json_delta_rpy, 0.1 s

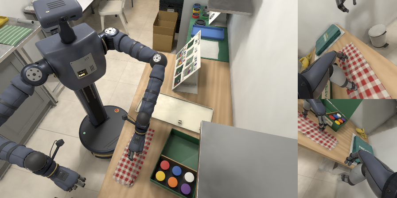R 526 -343 135, 0 0 -100, 91 42 0, 35, tips 15 22 124, 24 72 126, 6 72 125, -10 40 66, -21 38 59. L 569 -38 57, -1 1 -100, -43 90 2, 90, tips 15 6 125, 24 -99 125, 6 -100 125, -10 -40 66, -22 -39 60. Base. Camera 874 -206 1002, -44 40 -81, 67 74 0

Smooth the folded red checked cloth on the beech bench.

{"left": {"position": {"x": 1.3, "y": 0.3, "z": -11.5}}}
